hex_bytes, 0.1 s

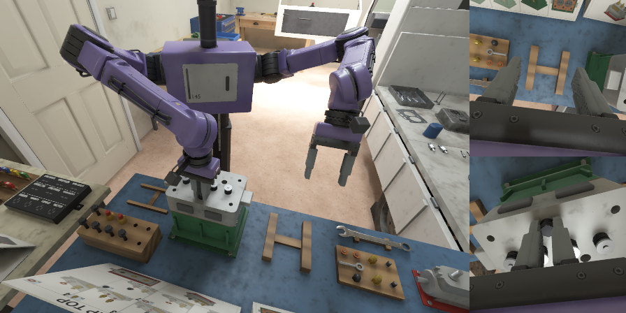R -76 470 392, 0 100 -1, -94 0 34, 16. L 227 362 359, -12 89 -44, -96 0 27, 68. Base. Camera 701, 2 65 76, 100 -3 0

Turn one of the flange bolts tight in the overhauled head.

8048048017FD800A8FFFF800800800800800800471800800800
